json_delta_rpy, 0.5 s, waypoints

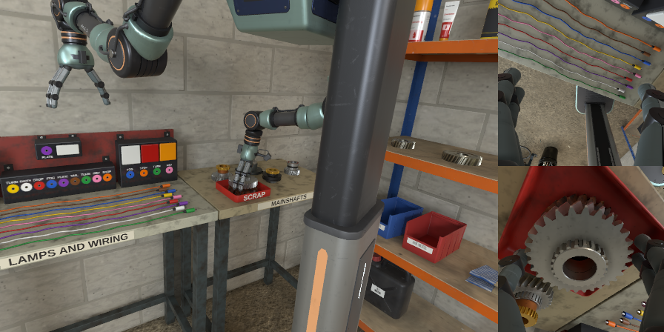R 367 -273 51, 13 6 -99, -36 93 1, 118, tips 0 -68 146, 12 67 147, -12 67 147. L 607 187 339, 0 0 -100, 0 -100 0, 126, tips 0 75 145, 12 -74 147, -12 -74 147. Base. Camera -284 598 449, 56 -77 -30, -80 -60 6

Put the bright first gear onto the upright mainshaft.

{"right": {"position": {"x": -1.4, "y": -1.3, "z": -8.8}, "rotation": {"roll": 7.2, "pitch": -13.8, "yaw": -0.3}, "grip": 0.70, "thumb": {"thumb_x": 0.0, "thumb_y": 12.4, "thumb_z": 0.0}, "index": {"index_x": 0.0, "index_y": -11.2, "index_z": 0.0}, "middle": {"middle_x": 0.0, "middle_y": -10.1, "middle_z": 0.0}}, "left": {"position": {"x": -0.8, "y": -0.7, "z": 0.7}}}
